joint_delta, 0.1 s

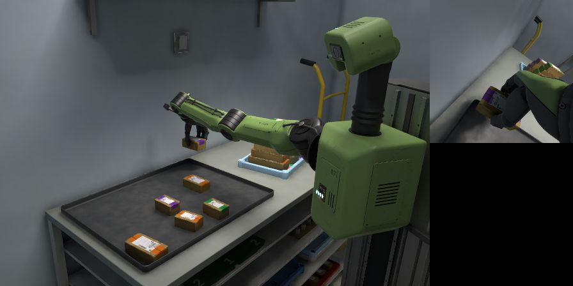R joints 51 71 27 -93 84, 232 -826 889, 4 -6 -100, -83 -56 0, 48, tips 16 13 125, 21 77 126, 4 77 125, -13 76 121. Torso joints 559. Base. Camera 614 663 1438, -29 -90 -34, -95 30 2

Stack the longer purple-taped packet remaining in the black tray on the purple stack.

R533541515510414485t500517498i500491499m500495499r500497500 B500500500
